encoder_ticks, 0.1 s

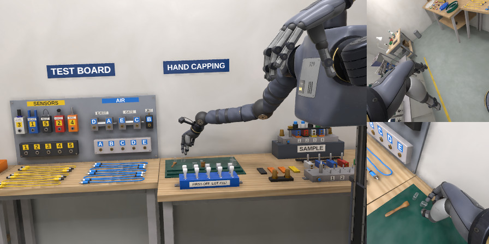R joints 8 51 6 58 28 -47 57, 474 -719 59, 23 8 -97, 32 -95 0, 12, tips 15 28 124, 15 66 126, 6 43 74, -10 40 66, -22 39 59. L joints 68 122 -30 139 112 -74 29, 292 365 485, 0 0 -100, -100 0 0, 96, tips 15 12 123, 21 -106 124, 4 -106 125, -13 -107 122, -28 -104 102. Torso joints 807. Base. Camera 539 986 505, -4 -99 -17, -100 4 -4
2144,2626,2116,2705,2362,1512,2702,12,15,28,124,15,66,126,6,43,74,-10,40,66,-22,39,59,2822,3435,1711,3629,3326,1211,2381,96,15,12,123,21,-106,124,4,-106,125,-13,-107,122,-28,-104,102,807,0,0,2048

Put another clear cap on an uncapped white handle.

2198,2625,2093,2619,2397,1557,2629,11,15,28,124,15,66,126,6,43,74,-10,40,66,-21,39,59,2823,3436,1711,3628,3326,1211,2380,96,15,12,123,21,-106,124,4,-106,125,-13,-107,122,-28,-104,102,807,0,0,2048
